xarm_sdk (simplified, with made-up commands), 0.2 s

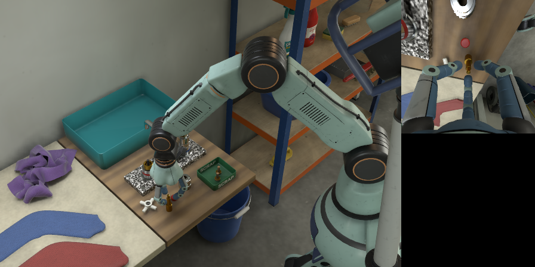R 500 50 67, 0 0 -100, -68 73 0, 27, tips 0 -21 147, 18 11 147, -19 11 146. Base. Camera 181 983 1226, 17 -72 -68, -97 -23 0
arm.set_servo_cartesian([500.1, 50.0, 66.8, -179.8, -0.1, -137.2])
arm.set_gripper_position(163)
arm.move_thumb(0.0, -21.4, 146.5)
arm.move_index(18.5, 10.7, 146.5)
arm.move_middle(-19.1, 11.2, 146.3)
base.move(0.0, 0.0, 0.0)

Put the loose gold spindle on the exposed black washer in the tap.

arm.set_servo_cartesian([500.4, 50.0, 51.8, -179.8, 0.0, -137.2])
arm.set_gripper_position(164)
arm.move_thumb(0.0, -22.0, 146.4)
arm.move_index(18.2, 11.0, 146.8)
arm.move_middle(-19.0, 11.2, 146.2)
base.move(-0.2, 0.0, 0.0)
